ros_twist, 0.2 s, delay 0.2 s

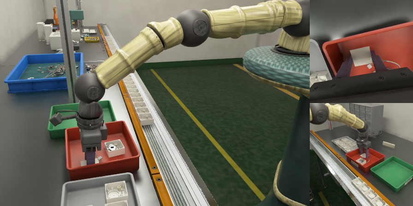R 479 555 19, 6 7 -100, 76 -65 0, 50. Camera 35 962 476, 45 -78 -42, -86 -51 2

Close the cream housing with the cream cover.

twist: {linear: {x: 0.000, y: 0.000, z: 0.002}, angular: {x: 0.00, y: 0.00, z: 0.00}}
gripper: {position: 0.046}
